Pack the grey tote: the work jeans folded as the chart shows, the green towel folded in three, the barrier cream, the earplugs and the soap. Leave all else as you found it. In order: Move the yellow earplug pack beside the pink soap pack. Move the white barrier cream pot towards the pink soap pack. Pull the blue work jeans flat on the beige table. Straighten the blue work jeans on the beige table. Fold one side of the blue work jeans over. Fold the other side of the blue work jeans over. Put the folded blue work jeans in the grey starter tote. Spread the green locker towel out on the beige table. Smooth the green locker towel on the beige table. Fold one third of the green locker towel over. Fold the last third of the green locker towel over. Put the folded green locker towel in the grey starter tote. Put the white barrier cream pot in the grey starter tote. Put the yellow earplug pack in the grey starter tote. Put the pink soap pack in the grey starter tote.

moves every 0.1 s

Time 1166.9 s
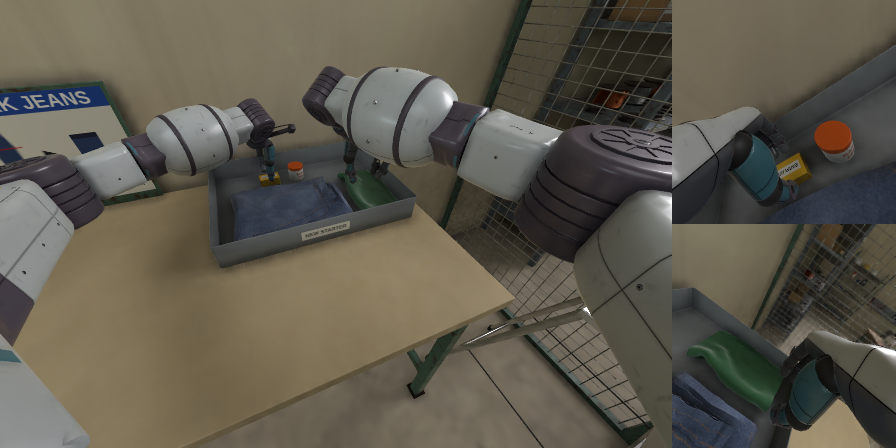C542 R519597407500600500588500547050t521523653i530593655m506594655e568541304 L438618454500600500539500408049t521477653i530408655m506408654e380563335 E529541

L485461490
L473462483t500502500i500498500m500498500
L464471479i500498500e467480478
L461481477
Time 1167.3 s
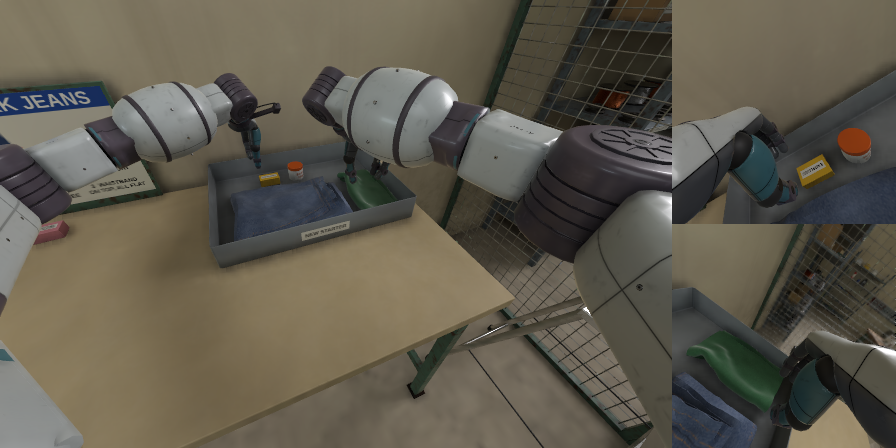C542 R519597407500600500588500547050t521523653i530593655m506594655e568541304 L429603448501600501539500408052t521478653i530406655m506406654e370557329 E529541

L459490477t500502500i500498500m500498500
L459496477
L458499477499499500500t500503500i500497500m500497500
L457498476t500502500i500499500m500499500
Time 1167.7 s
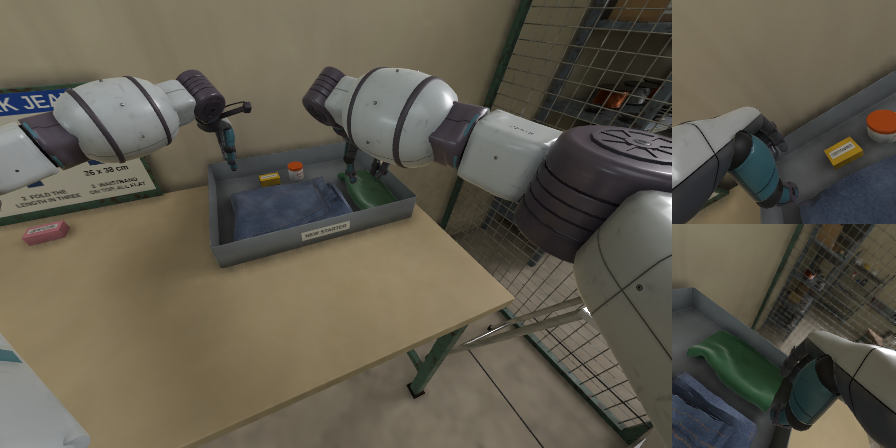C542 R519597407500600500588500547050t521523653i530593655m506594655e568541304 L412601438500600500539500408056t521480653i530404655m506404654e357551317 E529541

L455497476t500503500i500497500m500498500
L454498476t500501500i500499500
L453499476t500503500i500497500m500497500
L453499476500499500500t500501500i500499500m500499500
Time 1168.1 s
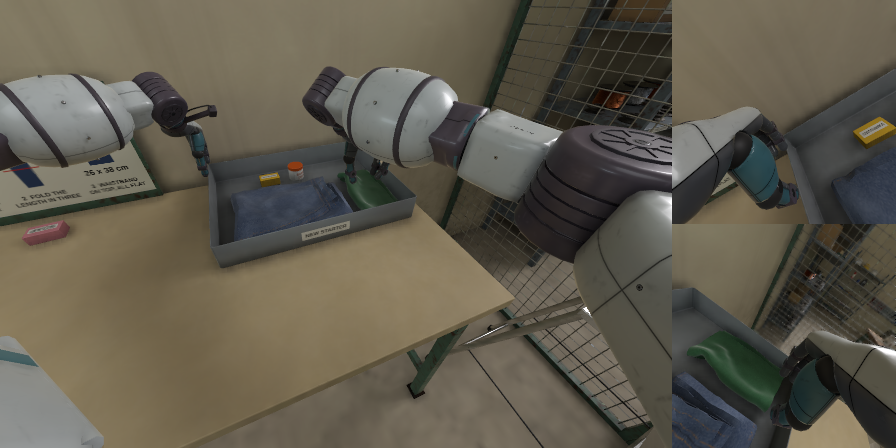C541 R519597407500600500588500547050t521523653i530593655m506594655e568541304 L393600428500600500540500408060t521482653i530402655m506401654e345543303 E529541

L452499476t500503500i500497500m500497500
L453499476t500501500i500499500m500499500e481480465
L453500478t500503500i500497500m500497500
L454500479499499499500
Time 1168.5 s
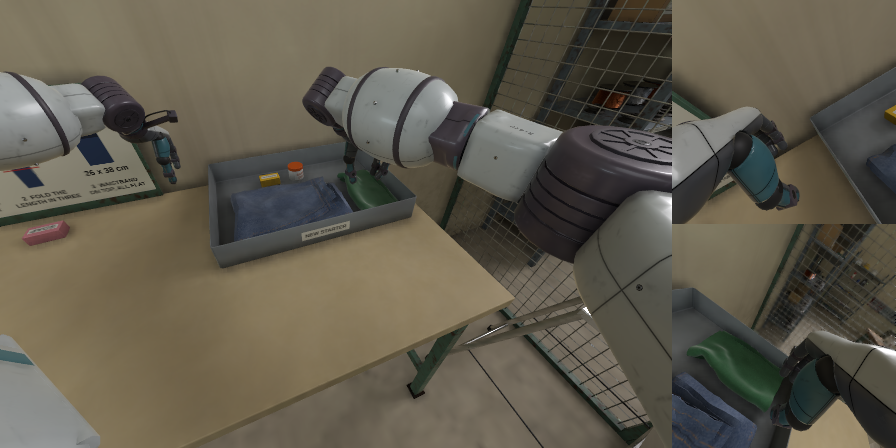C541 R519597407500600500588500547050t521523653i530593655m506594655e568541304 L373600418500600501540501409065t521484653i530399655m506399654e337534288 E529541

L453502478
L453501478500499500500
L453502478
L453503478500499500500
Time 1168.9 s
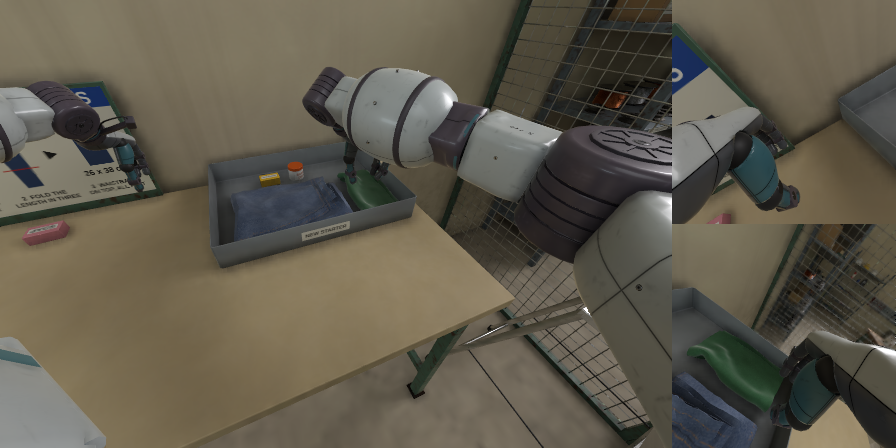C542 R519597407500600500588500547050t521523653i530593655m506594655e568541304 L354600409500600500542500409068t521486653i530398655m506398654e333526275 E529541

L452504479
L451505479e495489476
L452506479500499500500e495493476
L453507479
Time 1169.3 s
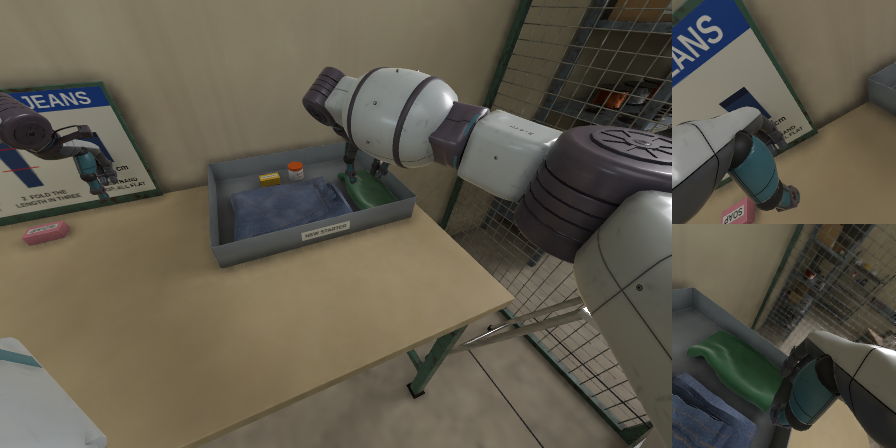C542 R519597407500600500588500547050t521523653i530593655m506594655e568541304 L334602399500600500542500409068t521486653i530398655m506398654e331521264 E529541

L454507480500499500500
L454508480
L455509481
L456510481500499500500e498500487
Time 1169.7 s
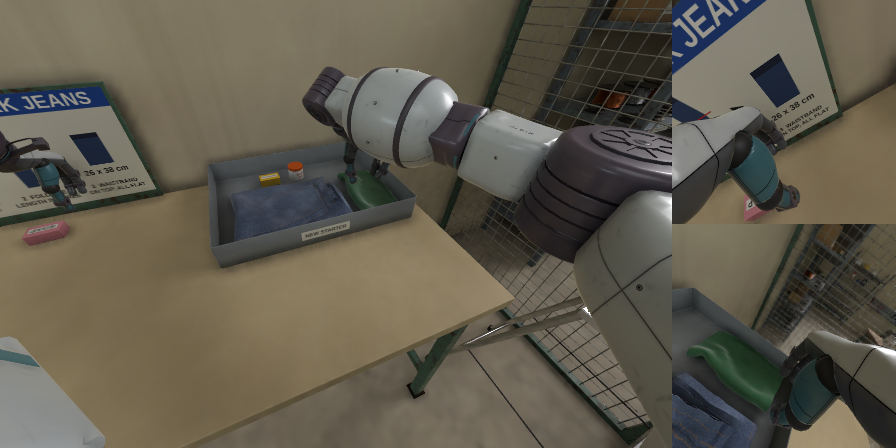C542 R519597407500600500588500547050t521523653i530593655m506594655e568541304 L315606391501600500543500410068t521486653i530398655m506398654e330518257 E529541

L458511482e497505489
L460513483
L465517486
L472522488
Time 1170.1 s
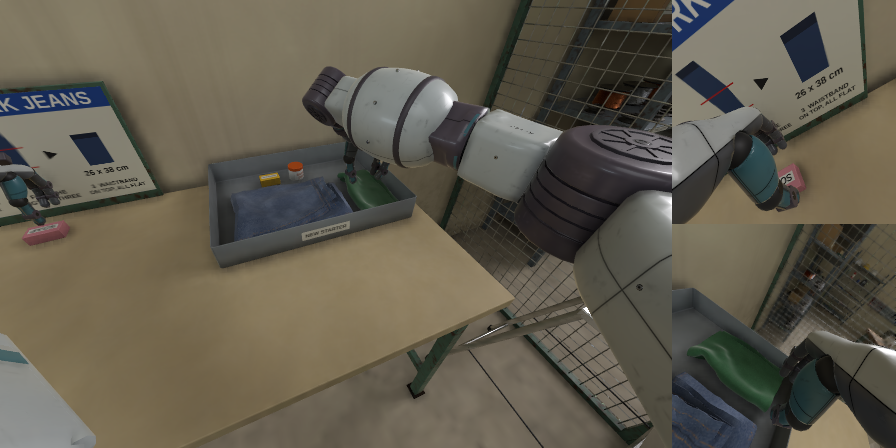C541 R519597407500600500588500547050t521523653i530593655m506594655e568541304 L299611384501600500544500410068t521486653i530398655m506398654e329520253 E529541

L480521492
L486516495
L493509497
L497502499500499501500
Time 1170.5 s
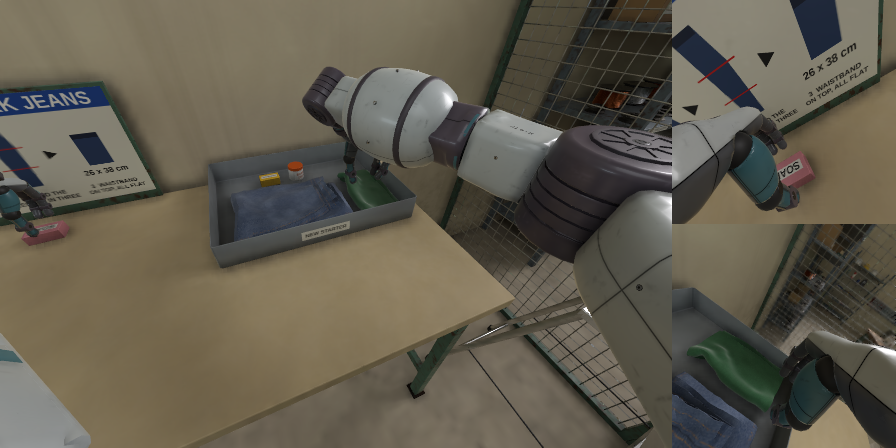C542 R519597407500600500588500547050t521523653i530593655m506594655e568541304 L293618381501600500544500410068t521486653i530398655m506398654e329522254 E529541

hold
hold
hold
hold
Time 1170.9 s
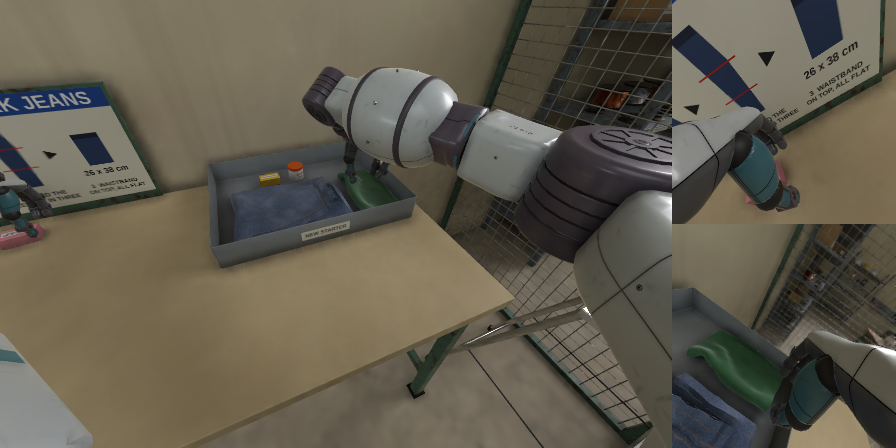C542 R519597407500600500588500547050t521523653i530593655m506594655e568541304 L292618381500600500544500410068t521486653i530398655m506398654e329522254 E529541

hold
hold
L495498498
L489496497500499500500t501501500
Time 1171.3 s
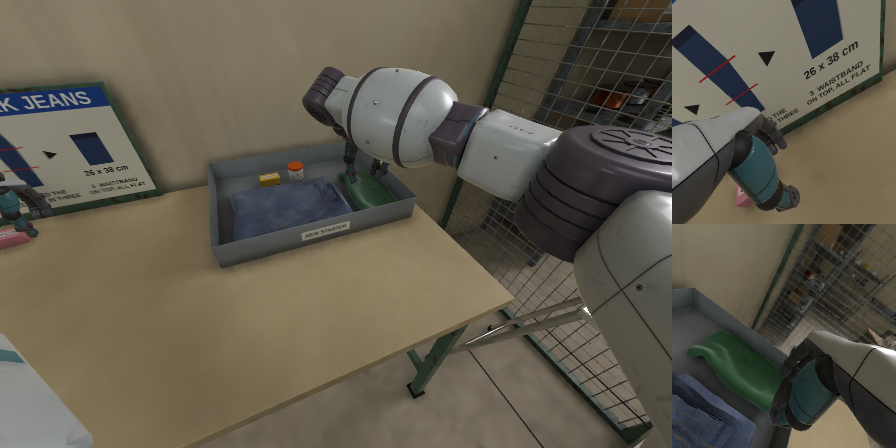C542 R519597407500600500588500547050t521523653i530593655m506594655e568541304 L292618381500600500544500410068t521486653i530398655m506398654e329522254 E529541

L481495496
L477496495500498500500
L473498494500497500500
L472500494
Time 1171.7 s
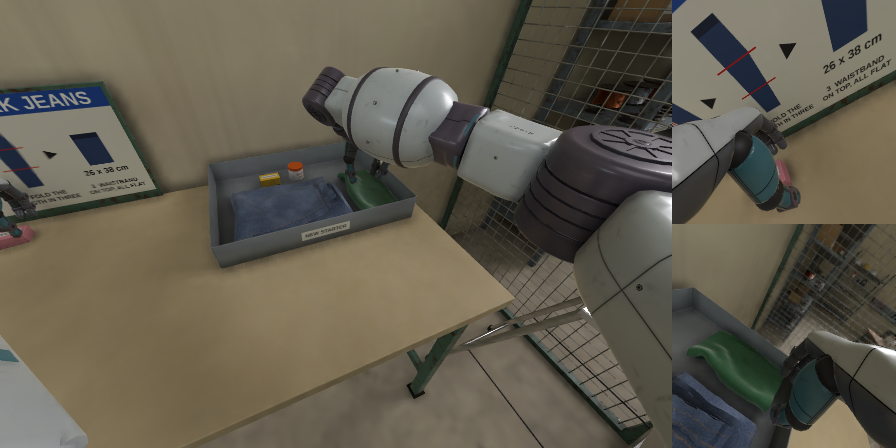C542 R519597407500600500588500547050t521523653i530593655m506594655e568541304 L283616379500600500547500412069t522487653i530398655m506398654e328523254 E529541

L474502494500498500500
L477504494500498501500
L483504495500498501500
L488503497
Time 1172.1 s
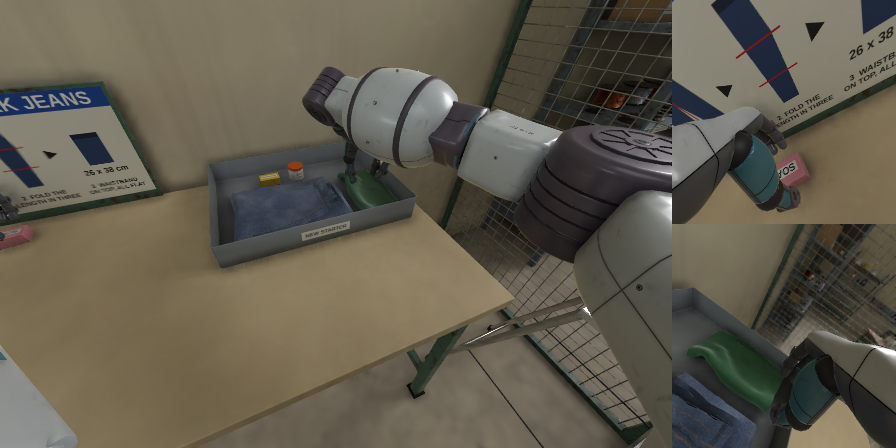C542 R519597407500600500588500547050t521523653i530593655m506594655e568541304 L273617376500600500549500413069t522487653i530398655m506398654e328526254 E529541

L494502499500499500500
hold
hold
L500500500
L500501500
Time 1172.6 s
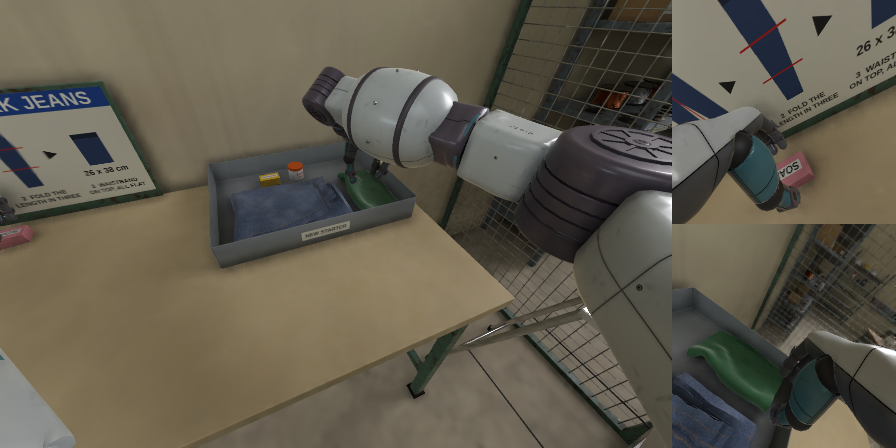C542 R519597407500600500588500547050t521523653i530593655m506594655e568541304 L272618376500600500550500413069t522487653i530398655m506398654e328526255 E529541

L499506500
L499511500
L499513500
L499513499e500506501
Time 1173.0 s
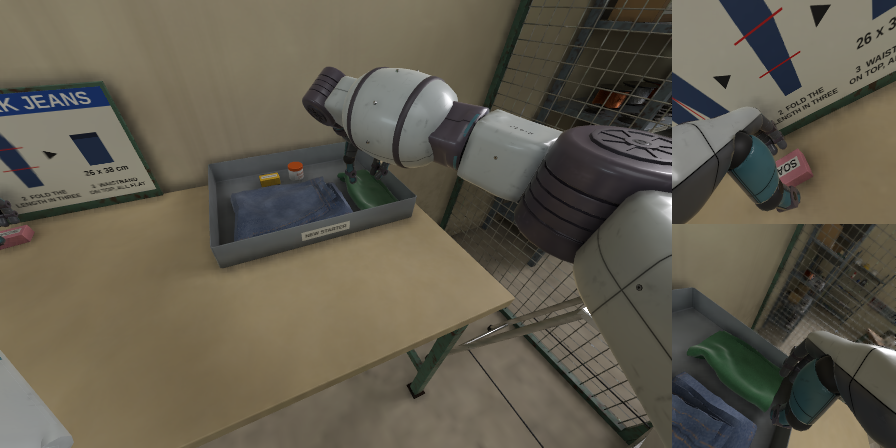C542 R519597407500600500588500547050t521523653i530593655m506594655e568541304 L271622376500600500550500413069t522487653i530398655m506398654e328528256 E529541

L498513499500500501500e500507500
L498512499e500505502
L499508500
hold
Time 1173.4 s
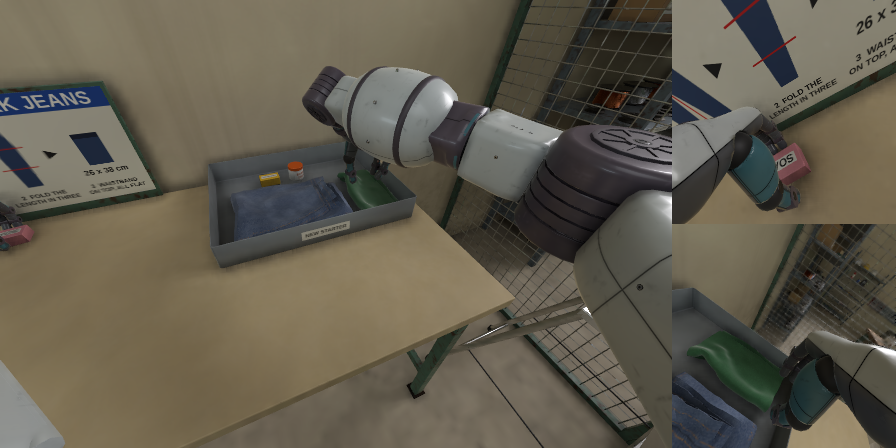C542 R519597407500600500588500547050t521523653i530593655m506594655e568541304 L271626376499600500550500413069t522487653i530398655m506398654e328530257 E529541

hold
hold
Lt500496500i500504500m500503500
Lt500493500i500507500m500507500
Lt500490500i500510500m500510500
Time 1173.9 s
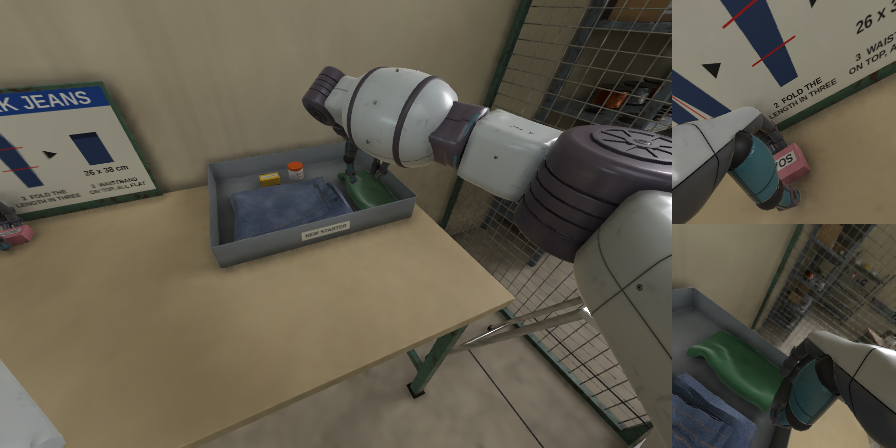C542 R519597407500600500588500547050t521523653i530593655m506594655e568541304 L271626376499600500550500413062t522484653i530401655m506401654e328530257 E529541

Lt500489500i500511500m500511500
Lt500490500i500510500m500511500
Lt500492500i500505500m500505500
Lt500500499i500501500m500500499
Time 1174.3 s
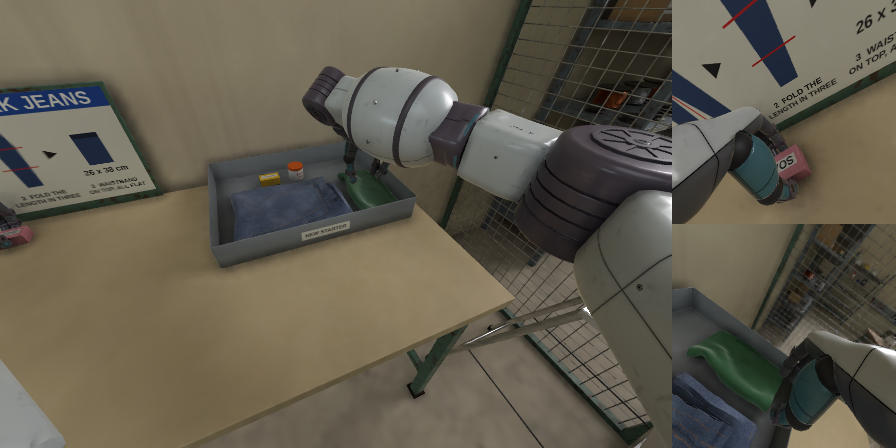C542 R519597407500600500588500547050t521523653i530593655m506594655e568541304 L271626376499600500550500413045t522476654i530410655m506410655e328530257 E529541

Lt500494499i500504499m500501499
Lt500489497i500508498m500503498
Lt501487498m500504499
Lt501486498i500509498m500506499
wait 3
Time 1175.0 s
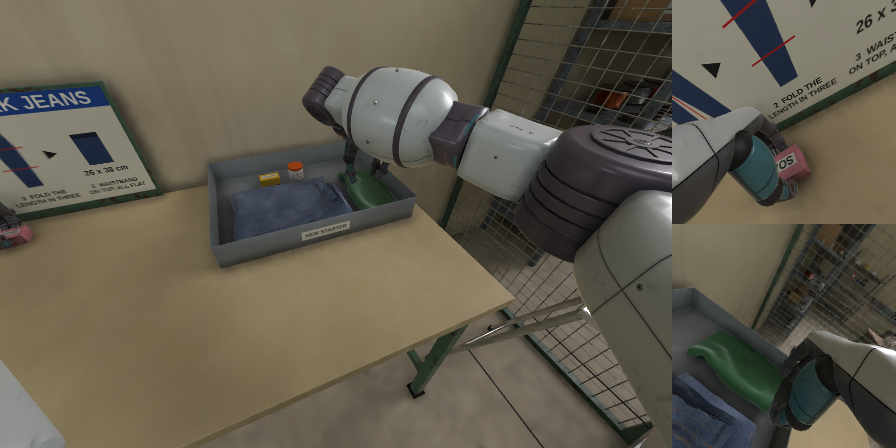C542 R519597407500600500588500547050t521523653i530593655m506594655e568541304 L271626376499600500550500413043t521475653i530412654m506411654e328530257 E529541

L501490500
L502479500
L505471501
L510469502500500499500
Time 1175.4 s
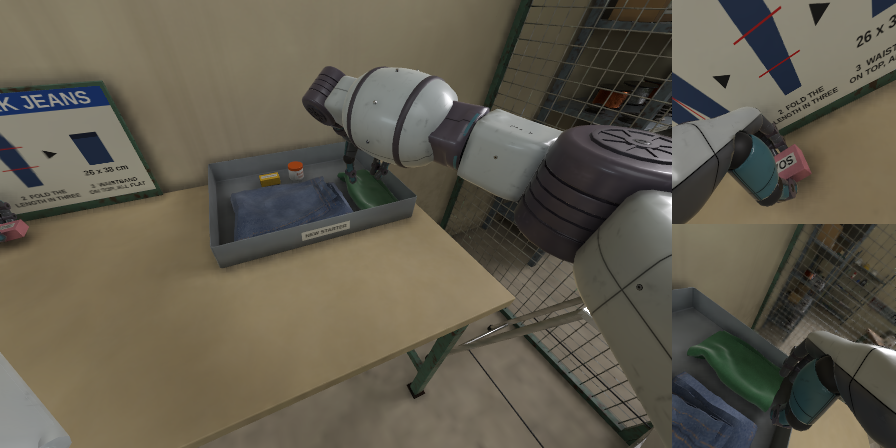C542 R519597407500600500588500547050t521523653i530593655m506594655e568541304 L271621376499600500550500413043t522475653i530412654m506411654e328527255 E529541

L519471506500501499500
L529475511
L540479516500502500500
L546481518500502500500
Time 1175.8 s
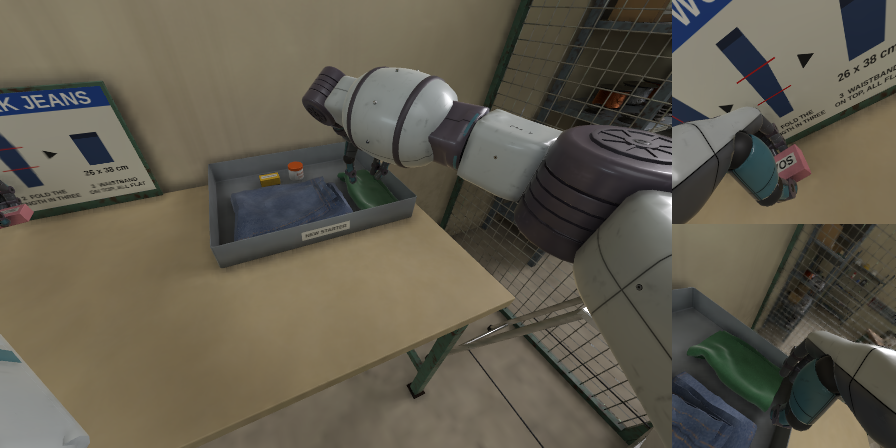C542 R519597407500600500588500547050t521523653i530593655m506594655e568541304 L283609380500600500549500413043t522475653i530412654m506411654e329521253 E529541

L550484519500502500500e502491503
L550487520500502499500
L548490520500502499500
L545491519
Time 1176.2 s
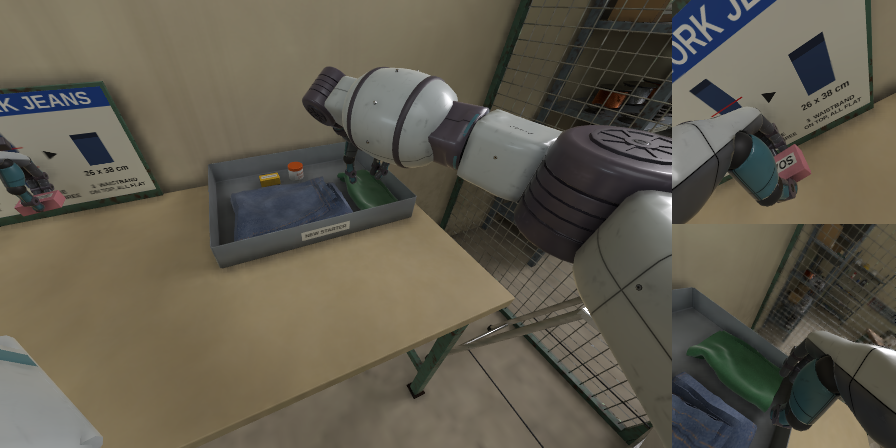C541 R519597407500600500588500547050t521523653i530593655m506594655e568541304 L303603389500600500547500412043t522475653i530412654m506411654e330518255 E529541

L544492518500501500500
L544492518500501499500
L544493518500502499500e502505515
L544494519e502508516
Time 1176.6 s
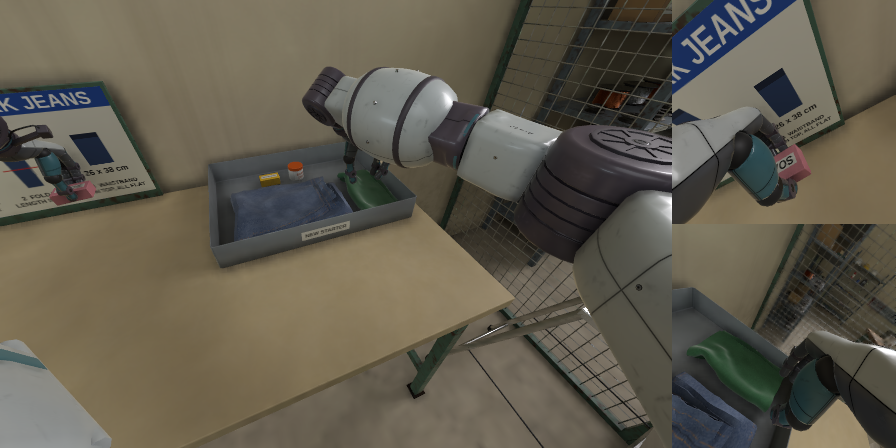C542 R519597407500600500588500547050t521523653i530593655m506594655e567541304 L321600396500600500545500411043t522475653i530412654m506411654e331517261 E529541

L544494519500501500500e502510517
L545494520500501500500
L545495520
L544496520500501500500
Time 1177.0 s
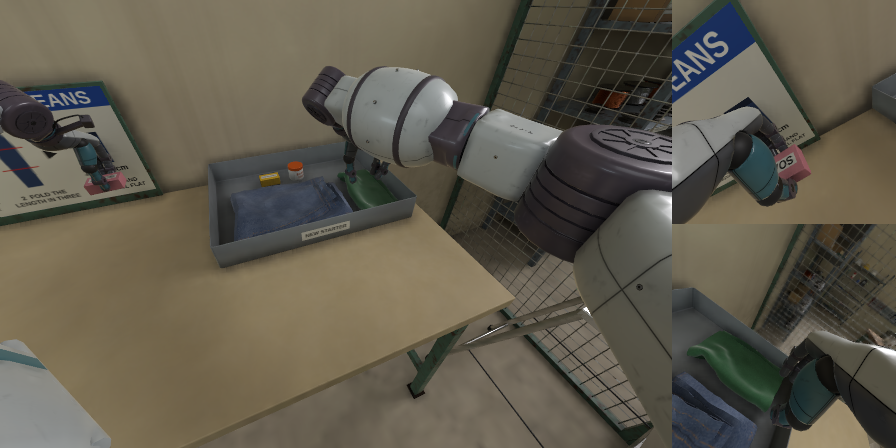C542 R519597407500600500588500547050t521523653i530593655m506594655e568541304 L340597405500600500544500410043t522475653i530412654m506411654e332521268 E529541

L544496520500502500500
L544497520
L544498520
L545498521500501500500
